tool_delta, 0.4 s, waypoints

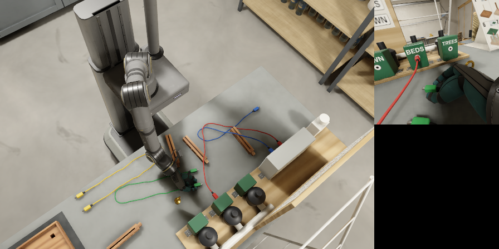R 85 1337 366, 82 57 3, 4 0 -100, 12, tips 13 22 104, 12 56 106, 6 37 62. Base. Camera 1350, 4 90 43, 100 -4 0

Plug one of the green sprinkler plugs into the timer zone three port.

R500500503500500500488t500506500i501489500m500500500 B500500500
